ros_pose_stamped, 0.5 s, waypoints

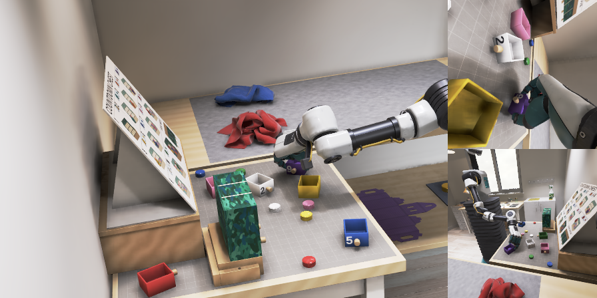R 417 -566 26, -38 -42 -82, 75 -67 0, 28, tips 15 16 124, 15 75 125, 6 44 69, -10 40 61, -21 40 55. Base. Camera 1033 877 772, -26 -88 -40, -94 33 -11
pose: {position: {x: 0.4174, y: -0.5658, z: 0.0255}, orientation: {x: 0.872, y: 0.390, z: -0.271, w: 0.121}}
gripper: {position: 0.0280}
thumb: {thumb_x: 0.0153, thumb_y: 0.0163, thumb_z: 0.1242}
index: {index_x: 0.0150, index_y: 0.0750, index_z: 0.1254}
middle: {middle_x: 0.0062, middle_y: 0.0436, middle_z: 0.0695}
ring: {ring_x: -0.0098, ring_y: 0.0401, ring_z: 0.0612}
little: {little_x: -0.0207, little_y: 0.0400, little_z: 0.0554}
base: {forward: 0.0000, left: 0.0000, turn_left: 0.000}

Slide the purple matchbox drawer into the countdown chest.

pose: {position: {x: 0.4182, y: -0.5645, z: 0.0421}, orientation: {x: 0.870, y: 0.394, z: -0.270, w: 0.122}}
gripper: {position: 0.0130}
thumb: {thumb_x: 0.0164, thumb_y: 0.0342, thumb_z: 0.1212}
index: {index_x: 0.0170, index_y: 0.0577, index_z: 0.1222}
middle: {middle_x: 0.0062, middle_y: 0.0436, middle_z: 0.0647}
ring: {ring_x: -0.0097, ring_y: 0.0409, ring_z: 0.0576}
little: {little_x: -0.0212, little_y: 0.0408, little_z: 0.0521}
base: {forward: 0.0001, left: 0.0000, turn_left: -0.001}
